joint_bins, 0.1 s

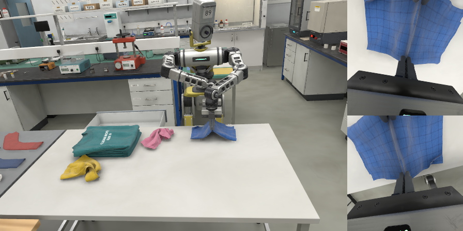R joints 90 1 -107 78 90 -73 81, 439 57 876, 5 -1 -100, -6 -100 0, 2. L joints 83 6 -95 50 88 -81 -139, 563 51 876, 0 0 -100, 6 100 0, 3. Torso joints 419. Base. Camera 1856 11 1571, -90 -12 -42, -10 99 -8

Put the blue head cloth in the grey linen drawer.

128 128 128 128 128 128 128 0 128 128 128 128 128 128 128 0 128 128 128 128
